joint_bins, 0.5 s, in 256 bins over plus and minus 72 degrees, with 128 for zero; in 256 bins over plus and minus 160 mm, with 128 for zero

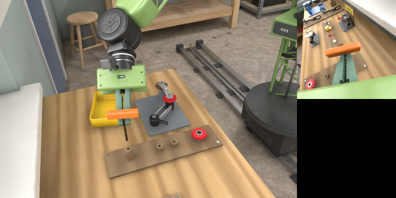R joints 6 55 75 73 45 -112, 1144 48 118, 48 63 -61, 79 -61 0, 4. Torso joints 520. Camera 1354 425 517, -48 -64 -60, -77 64 -7

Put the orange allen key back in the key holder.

128 130 129 131 128 124 0 128
